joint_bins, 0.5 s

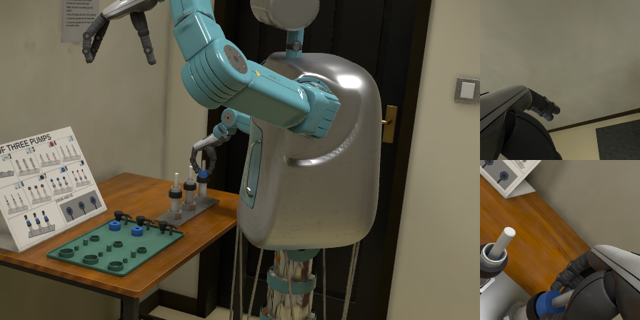R joints -30 31 59 94 54 -62 -17, 195 -669 124, -3 -2 -100, 87 -49 -2, 29, tips 15 23 124, 21 67 125, 3 67 125. L joints 114 44 -55 106 83 -114 56, 433 224 605, 0 0 -100, -100 0 0, 96, tips 15 12 123, 21 -106 124, 4 -106 125. Torso joints 370. Base. Camera 357 1535 761, -13 -96 -26, -99 11 7

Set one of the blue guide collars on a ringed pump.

128 128 128 128 128 128 128 102 127 123 128 128 133 128 128 134 128 128 128 128 128 128 128 128 255 128 128 128 128 128 128 128 128 128 128 128 128 128
